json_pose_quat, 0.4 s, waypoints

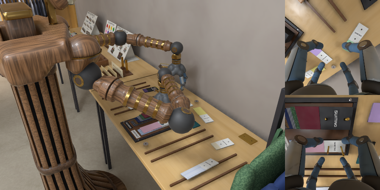R 531 -193 61, 0 -1 -100, 67 -74 0, 89, tips 0 -55 178, 54 0 178, 0 54 178, -54 0 179. L 763 7 115, 0 0 -100, 4 100 0, 90, tips 0 55 179, 54 0 179, 0 -54 179, -54 0 179. Base. Camera -183 -1224 928, 42 76 -49, 86 -50 -4
{"right": {"position": [0.531, -0.193, 0.061], "rotation": [0.003, 0.932, 0.362, -0.003], "gripper": 0.089, "thumb": [0.000, -0.055, 0.178], "index": [0.054, 0.000, 0.178], "middle": [0.000, 0.054, 0.178], "ring": [-0.054, 0.000, 0.179]}, "left": {"position": [0.763, 0.007, 0.115], "rotation": [0.001, -0.022, -1.000, -0.002], "gripper": 0.090, "thumb": [0.000, 0.055, 0.179], "index": [0.054, 0.000, 0.179], "middle": [0.000, -0.054, 0.179], "ring": [-0.054, 0.000, 0.179]}, "base": [0.000, 0.000, 0.000]}

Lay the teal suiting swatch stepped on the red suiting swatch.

{"right": {"position": [0.529, -0.238, 0.111], "rotation": [0.013, 0.842, 0.540, -0.016], "gripper": 0.091, "thumb": [0.000, -0.056, 0.178], "index": [0.055, 0.000, 0.178], "middle": [0.000, 0.055, 0.178], "ring": [-0.055, 0.000, 0.179]}, "left": {"position": [0.752, -0.032, 0.115], "rotation": [0.002, 0.036, -0.999, -0.002], "gripper": 0.092, "thumb": [0.000, 0.056, 0.179], "index": [0.055, 0.000, 0.179], "middle": [0.000, -0.056, 0.179], "ring": [-0.055, 0.000, 0.179]}}
